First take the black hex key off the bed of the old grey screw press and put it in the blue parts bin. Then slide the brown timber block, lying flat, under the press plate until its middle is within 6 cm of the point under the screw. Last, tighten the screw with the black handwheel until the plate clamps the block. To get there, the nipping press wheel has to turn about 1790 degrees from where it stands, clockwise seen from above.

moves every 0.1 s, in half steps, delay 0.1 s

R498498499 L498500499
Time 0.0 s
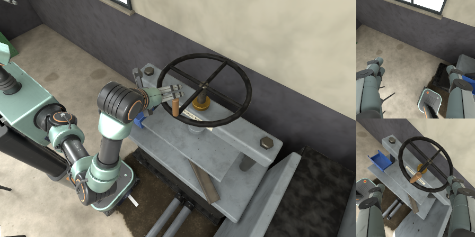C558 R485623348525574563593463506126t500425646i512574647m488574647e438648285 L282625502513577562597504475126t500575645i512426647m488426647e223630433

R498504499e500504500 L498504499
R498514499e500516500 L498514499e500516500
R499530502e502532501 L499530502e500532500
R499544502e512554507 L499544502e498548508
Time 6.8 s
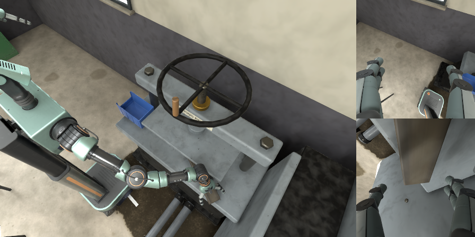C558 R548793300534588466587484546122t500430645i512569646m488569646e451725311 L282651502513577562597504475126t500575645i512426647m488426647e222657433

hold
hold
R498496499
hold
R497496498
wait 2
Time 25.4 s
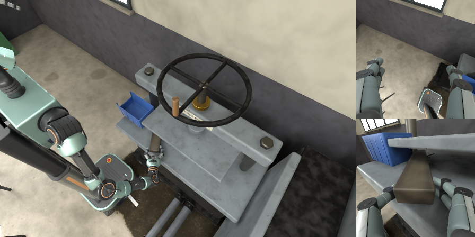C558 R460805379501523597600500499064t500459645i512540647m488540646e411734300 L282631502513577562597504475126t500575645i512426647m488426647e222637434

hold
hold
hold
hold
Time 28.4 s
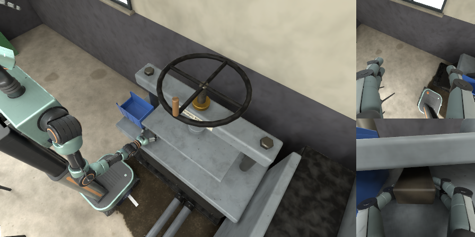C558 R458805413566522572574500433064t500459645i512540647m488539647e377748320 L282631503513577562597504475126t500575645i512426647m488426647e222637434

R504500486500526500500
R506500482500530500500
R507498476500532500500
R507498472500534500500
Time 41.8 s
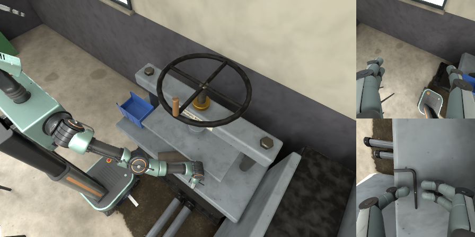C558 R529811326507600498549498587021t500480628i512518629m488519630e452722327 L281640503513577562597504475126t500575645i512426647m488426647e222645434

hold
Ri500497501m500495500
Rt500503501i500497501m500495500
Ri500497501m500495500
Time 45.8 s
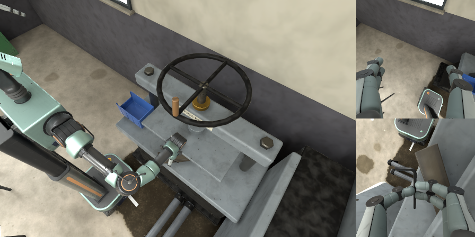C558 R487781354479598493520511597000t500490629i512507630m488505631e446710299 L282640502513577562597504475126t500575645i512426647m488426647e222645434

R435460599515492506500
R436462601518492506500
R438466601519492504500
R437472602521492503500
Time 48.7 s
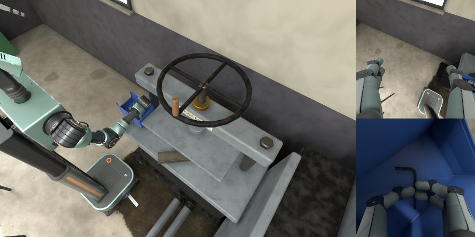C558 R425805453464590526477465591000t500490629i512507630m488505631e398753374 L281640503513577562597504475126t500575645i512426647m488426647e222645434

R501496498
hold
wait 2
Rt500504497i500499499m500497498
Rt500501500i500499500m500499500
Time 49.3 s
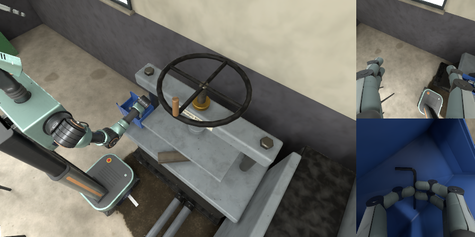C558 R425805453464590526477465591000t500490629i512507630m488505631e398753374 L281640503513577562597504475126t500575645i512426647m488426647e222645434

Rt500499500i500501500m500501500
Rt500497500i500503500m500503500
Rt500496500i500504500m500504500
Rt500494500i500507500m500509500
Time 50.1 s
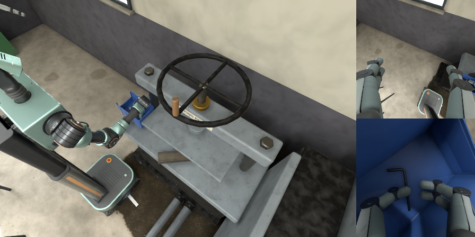C558 R425805453464590526477465591017t500482630i512516631m488517631e398753374 L281640503513577562597504475126t500575645i512426647m488426647e222645434

Ri500501500
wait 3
R500450488504514505500t500495500i500506500m500505500
R503400479508526510500t500487500i500514500m500513499
R515376471509526508500t500483505i500521510m500521509
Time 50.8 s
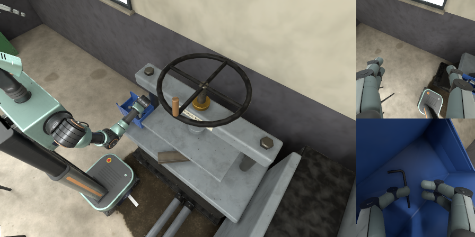C558 R425798452464589530484463591023t500479630i512519631m488520631e398754373 L282640503513577562597504475126t500575645i512426647m488426647e222645434

R526380469508518507500t500480513i500524515m500524515
R536382463504514505500t500476514i500525513m500525513
R543388455502510504500t500472510i500521507m500521507
R550406443505512503500t500479504i500516502m500516502
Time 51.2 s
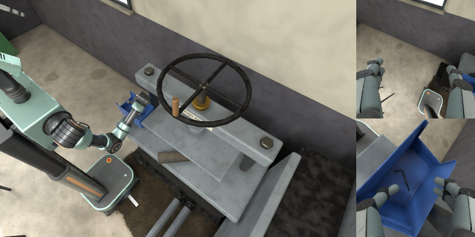C558 R429776447466586538497458591071t500457641i512545644m488545644e403755367 L281640502513577562597504475126t500575645i512426647m488426647e222645434

R551436433510514506500i500511501m500511501
R545472427519518511500t500495500
R536498428525522517500i500503500m500503500
R529510431527524518500
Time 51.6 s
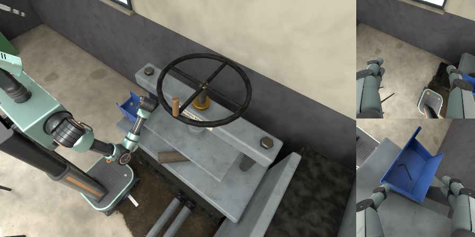C558 R440762435467581548508452587108t500436646i512562647m488562647e421752348 L282640503513577562597504475126t500575645i512426647m488426647e222645434

R524512440525524517500
R518516446522522513500
R513522447519522511500
R505526445515522509500
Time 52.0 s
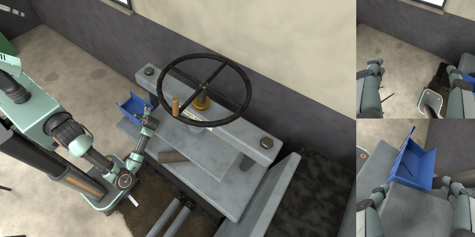C558 R445764422468567567528440575110t500436646i512563647m488563647e430739313 L282640502513577562597504475126t500575645i512426647m488426647e222645434

R495530441512522507500
R483536439508522507500
R469538438504522505500
R459540443506528506500
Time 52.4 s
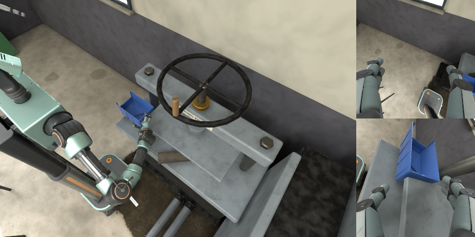C558 R444772408477559577545436563110t500436646i512563647m488563647e435717292 L282640502513577562597504475126t500575645i512426647m488426647e222645434

R454538452508532507500
R471522471507526504500
R489508484505518503500
R498500492503512502500
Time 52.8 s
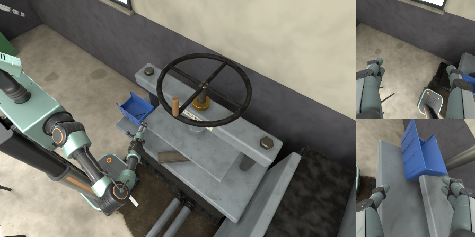C558 R437778400489555583557436551110t500436646i512563647m488563647e436704285 L282640502513577562597504475126t500575645i512426647m488426647e222645434

R501502494502508501500
R501502494502508501500
R500502493503510502500
R496498495503508502500
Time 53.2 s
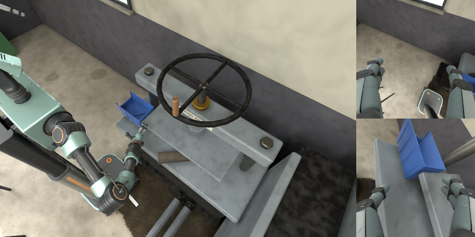C558 R437779399496553584562436544110t500436646i512563647m488563647e435702284 L282640502513577562597504475126t500575645i512426647m488426647e222645434

R498496496504508500500
R499500495503510502500
R500502493502512501500
R500502493502510501500e485506491 Le500500500
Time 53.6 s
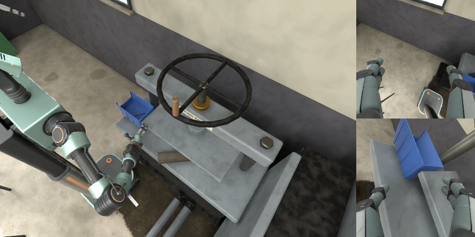C558 R437779398501551586566435537110t500436646i512563647m488563647e433703283 L282640502513577562597504475126t500575645i512426647m488426647e222645434

R500504493502510501500
R502500489507520504500
R509504480508532510500
R518502473511544513500
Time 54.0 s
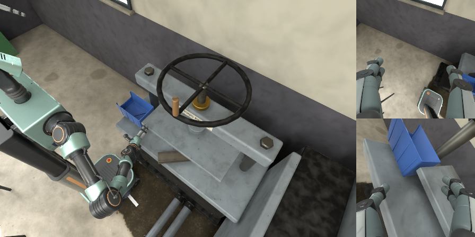C558 R437779396511548587572436527110t500436646i512563647m488563647e428705280 L282640502513577562597504475126t500575645i512426647m488426647e222645434

R523504465514552515500
R527508458516558521500
R527512454518560525500
R528512452518562525500
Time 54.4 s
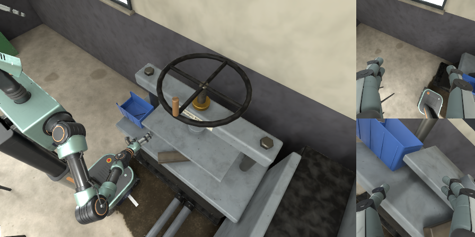C558 R442781389534543583583444495110t500436646i512563647m488563647e414711275 L282640502513577562597504475126t500575645i512426647m488426647e222645434

R526514448517564526500
R523518446515562530500
R519522448517562531500
R519522448518564529500
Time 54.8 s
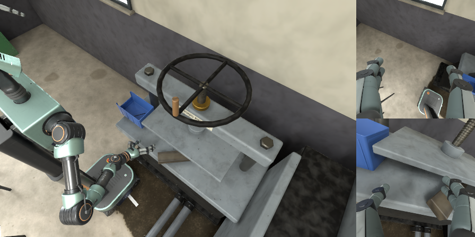C558 R449784378561543567579464451110t500436646i512563647m488563647e396717273 L281640502513577562597504475126t500575645i512426647m488426647e222645434

R519522453516564528500
R520524458514562527500
R527530462514564524500
R535536468512562523500
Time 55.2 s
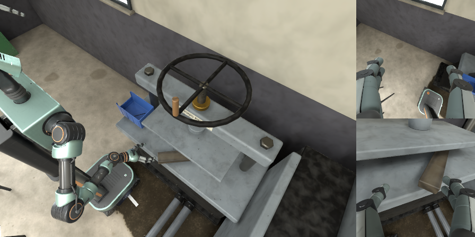C558 R453789367576551540553487416110t500436646i512563647m488563647e382725277 L281640502513577562597504475126t500575645i512426647m488426647e222645434

R546546481508558521500
R552552494506550517500
R538538499503532511500
R514514499501512503500
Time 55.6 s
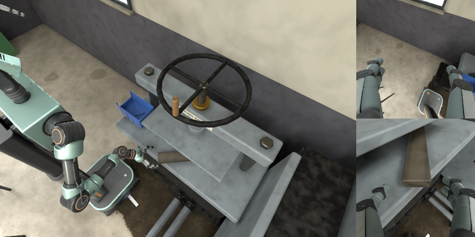C558 R463800362578562508511499401110t500436646i512563647m488563647e381739289 L281640502513577562597504475126t500575645i512426647m488426647e222645434

hold
R498498499500500500500
hold
hold
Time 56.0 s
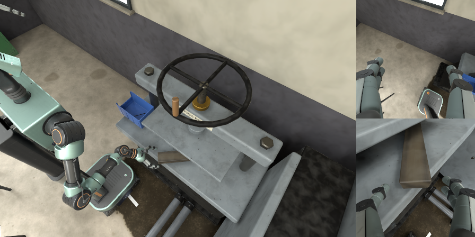C558 R463801362578563506509499400110t500436646i512563647m488563647e381741292 L281640502513577562597504475126t500575645i512426647m488426647e222645434

hold
hold
hold
R502500501
hold
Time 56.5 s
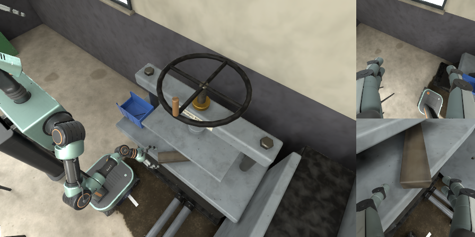C558 R464801362578563507509499400110t500436646i512563647m488563647e381741292 L281640502513577562597504475126t500575645i512426647m488426647e222645434

hold
hold
R514506499t500507500i500496500m500495500
R528512500
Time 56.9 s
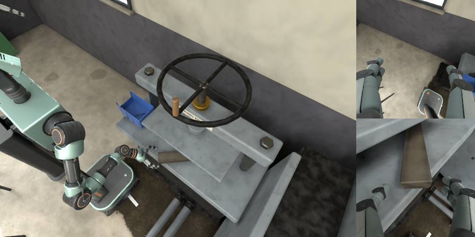C558 R464801362578563507509499400110t500436646i512563647m488563647e381741292 L281640502513577562597504475126t500575645i512426647m488426647e222645434

R536516503i500496500
R533516503502500501500i500496500m500495500
R521510501i500496500m500495500
Rt500501500i500496500m500495500
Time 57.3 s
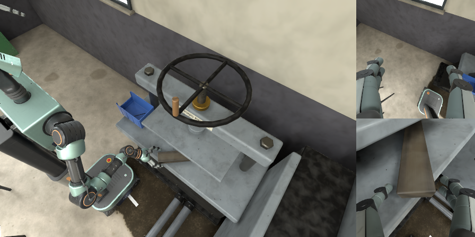C558 R471804363577563507509500400097t500442646i512558647m488556647e387742293 L282640502513577562597504475126t500575645i512426647m488426647e222645434

Rt500502500i500495500m500495500
Rt500503500i500495500m500495500
Rt500503500i500495500m500495500
Rt500504500i500495500m500495500
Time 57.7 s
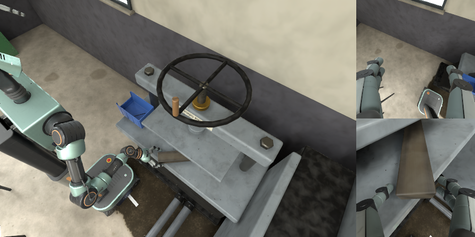C558 R471804362577563507509500400090t500445646i512552647m488551647e388742293 L281640502513577562597504475126t500575645i512426647m488426647e222645434

Ri500495500m500495500
Rt500504500i500495500m500495500
R500500500t500504500i500495500m500495498
Rt500504500i500495498m500495496
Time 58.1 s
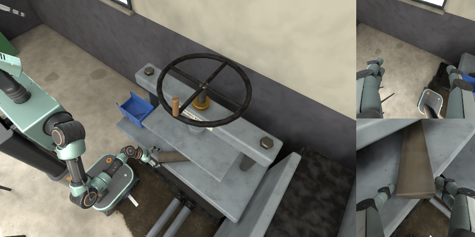C558 R471804362577563507509500400080t500449646i512547647m488545647e388742293 L282640502513577562597504475126t500575645i512426647m488426647e222645434

Rt500504500i500495496m500495493
Rt500504500i500495493m500500501
Rt500504499i500495493m500501502
Rt500504497
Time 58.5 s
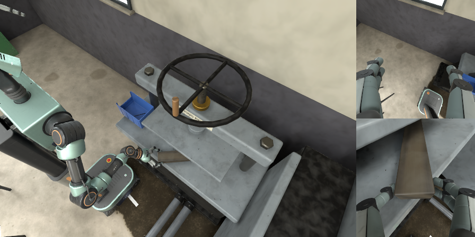C558 R471804362577563507509500400071t500453646i512540642m488542643e388743293 L281640502513577562597504475126t500575645i512426647m488426647e222645434

Rt500505495i500501502
Rt500511500i500492500m500491499
Rt500522499i500483498m500482497
Rt500531496i500474493m500475495
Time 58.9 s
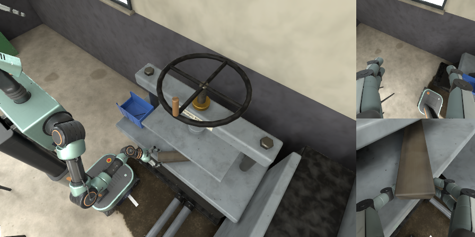C558 R471804363577563507509500400066t500457643i512540641m488540645e388743293 L281640502513577562597504475126t500575645i512426647m488426647e222645434

Rm500477495
R499500497t500531494i500475492m500478494
Rt500531493
Ri500476492
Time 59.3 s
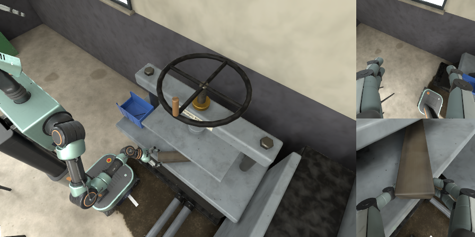C558 R471804362577563508509501400064t500458645i512539640m488539644e388742293 L281640502513577562597504475126t500575645i512426647m488426647e222645434

hold
R500500500
R511500509498494499500
R531500523498480499500
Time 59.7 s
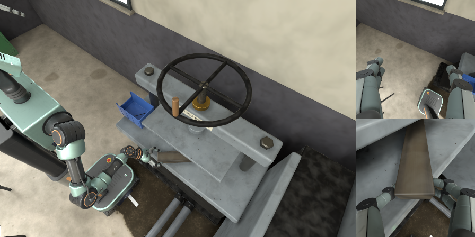C558 R471804362577563508509501400063t500458645i512539639m488539643e388742293 L281640502513577562597504475126t500575645i512426647m488426647e222645434

R549500531498470499500
R556500535497464501500
R557500534499464502500
R555500533500466500500
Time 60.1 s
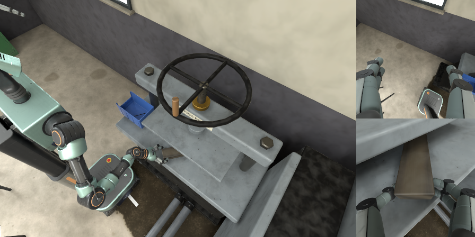C558 R480804369574563523530500405063t500458645i512538639m488538643e398740292 L281640502513577562597504475126t500575645i512426647m488426647e222645434

R553500532498466499500
R552500531498466499500
R550502525498466499500
R549502520498466499500
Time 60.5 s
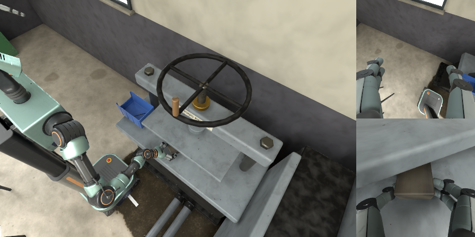C558 R491804376567563541552500415063t500458645i512538639m488538643e411736292 L281640502513577562597504475126t500575645i512426647m488426647e222645434

R539500513498472499500
R520500505
hold
hold
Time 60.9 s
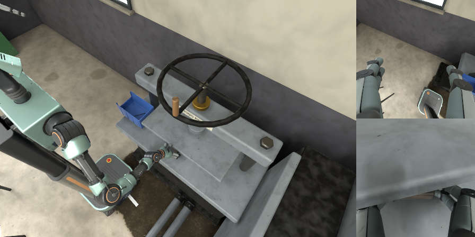C558 R497804379560563550564500423063t500458645i512538639m488538643e419733293 L282640502513577562597504475126t500575645i512426647m488426647e222645434

hold
Rt500529495i500481497m500482497
Rt500511501i500492504m500495503
Rt500492506i500514510m500510506
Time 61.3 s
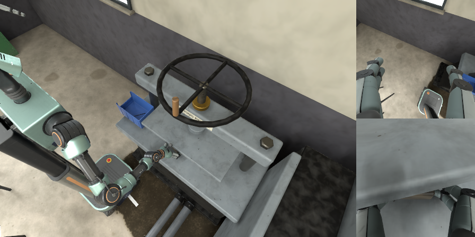C558 R497804379560563550564500423064t500458645i512539639m488538643e419733293 L282640502513577562597504475126t500575645i512426647m488426647e222645434

Rt500473502i500530507m500526504
Rt500469498i500532502m500530501
Rt500478497
Rt500490497m500511498
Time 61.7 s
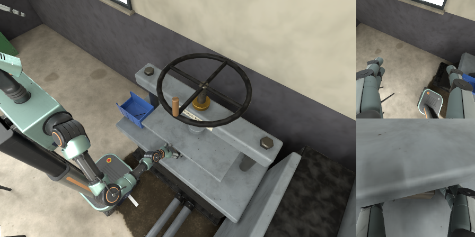C558 R497804379560563550564499423117t500432648i512568648m488565649e419733293 L282640502513577562597504475126t500575645i512426647m488426647e222645434

R500498500t500495499m500507499
Rt500496499i500502500
R485498482t500507499i500491500m500492499
R456496453t500512500i500487501m500488500
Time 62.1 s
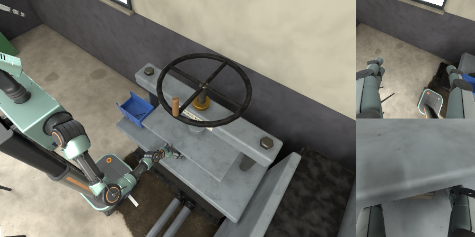C558 R497804379560563550564499423126t500424646i512574646m488574647e419733293 L282640502513577562597504475126t500575645i512426647m488426647e222645434

R436488443498506499500i500488500
R431474459495514492500t500509499i500489499m500490499
R438458471490524485500t500507499i500489499m500490499
R452444472489536479500t500507500i500489500m500489500
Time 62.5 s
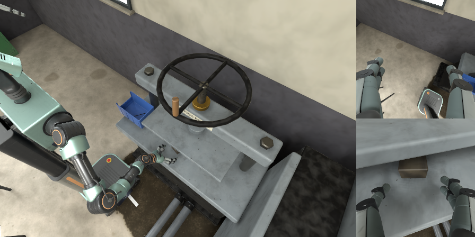C558 R485801369565562544559495419102t500439646i512557647m488558647e418723284 L282640502513577562597504475126t500575645i512426647m488426647e222645434

R460432469491546476500t500506500i500487500m500488500
R464420470494550475500t500507500i500487500m500488500
R468408472498552476500t500508500i500488500m500488500
R477398480503554476500t500509500i500495500m500490500
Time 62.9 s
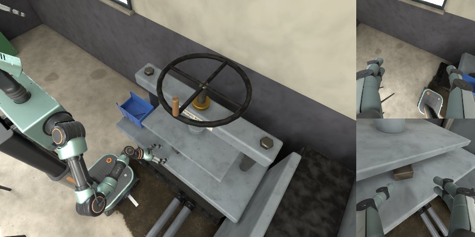C558 R476785362585551516528482406079t500447646i512542646m488544647e405728282 L282640502513577562597504475126t500575645i512426647m488426647e222645434

R486390485507556476500t500509500i500495500m500495500
R490382489510556476500t500509500m500496500
R495378492511554474500t500509500
R499380495511550474500t500501500i500496500m500496500
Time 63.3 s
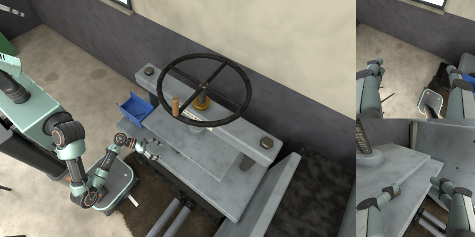C558 R473761358592536482486487402063t500457646i512537646m488537647e388743294 L281640502513577562597504475126t500575645i512426647m488426647e222645434

R498378496513548475500t500509499i500490499m500490499
R498376496513546475500t500503500i500498500m500498500
R498380496513542475500t500511498i500495499m500495499
R495376497513540475500t500499500i500505500m500505500
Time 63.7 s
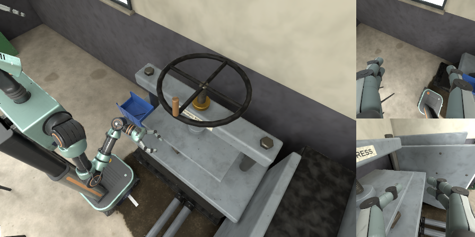C558 R472735357586523454452501412050t500464645i512531646m488531646e384757320 L281640503513577562597504475126t500575645i512426647m488426647e222645434

R492378498510536476500
R490380497509532477500i500505501
R490378497510526478500
R492376498508520482500
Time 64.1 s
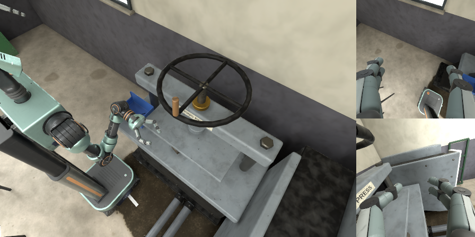C558 R470709356575514435433518428055t500463645i512535646m488535646e392760350 L281640503513577562597504475126t500575645i512426647m488426647e222645434

R497376501508510486500
R505376508505500491500
R522388522498486499500
R540406542488470509500
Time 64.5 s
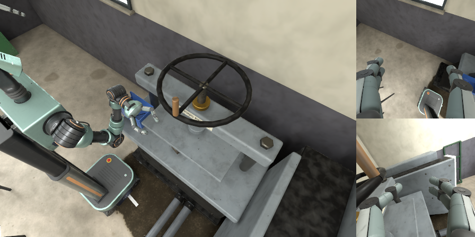C558 R470683358572512432432527432056t500463645i512536647m488536646e406752374 L282640503513577562597504475126t500575645i512426647m488426647e222645434

R553430559481462517500
R558454567476462521500
R546476553479470516500
R523492523489484507500
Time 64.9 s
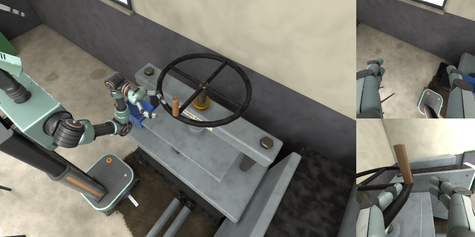C558 R481670371586514450449508414056t500463645i512536647m488536646e419739387 L281640503513577562597504475126t500575645i512426647m488426647e222645434

hold
hold
hold
hold
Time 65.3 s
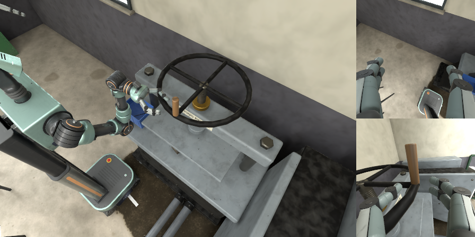C558 R483669373587514453452505412056t500463645i512536647m488536646e421738386 L282640503513577562597504475126t500575645i512426647m488426647e222645434

hold
hold
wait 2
R499498495
R500488496e503490499 L500488496e500490500
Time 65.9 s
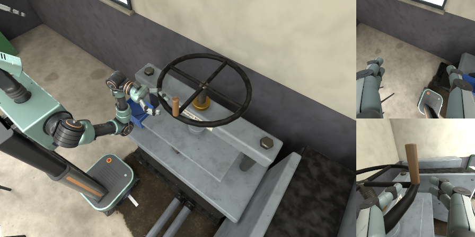C558 R483669373587514454452505412056t500463645i512536647m488536646e421738386 L282640503513577562597504475126t500575645i512426647m488426647e222645434

R500472496e503472499 L499472497e500474500
R500458496e503458502 L500456496e502456497
R500450496e504452505 L500448496e503446490
R500450496e504450505 L500446496e503446490
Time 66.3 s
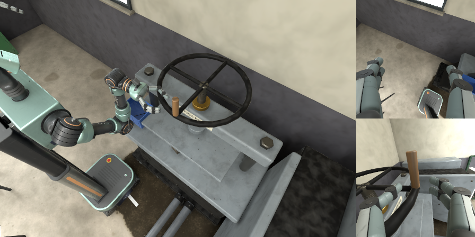C558 R483664373587514454452505412056t500463645i512536647m488536646e422733387 L281635503513577562597504475126t500575645i512426647m488426647e223640433

R500456496e502456501 L500454496e501456498
R499466497e496466495 L500466496e496472511
Re492482493 L499482497e494490518
R499496497
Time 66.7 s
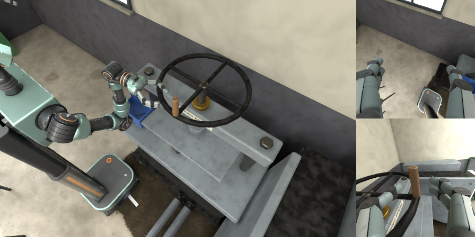C558 R483655373587514454452505412056t500463645i512536647m488536646e422724387 L282625503513577562597504475126t500575645i512426647m488426647e223630432

hold
L500498496
hold
R503500495
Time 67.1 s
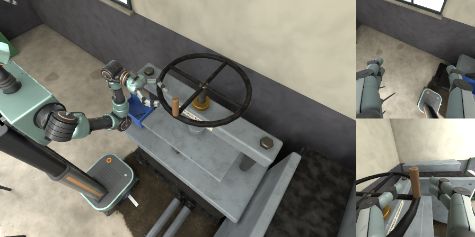C558 R482654373587514454452505412056t500463645i512536647m488536646e421723386 L281625503513577562597504475126t500575645i512426647m488426647e222630434

R521514489496498500500
R542530481489498498500
R555532474489498498500
R557524471
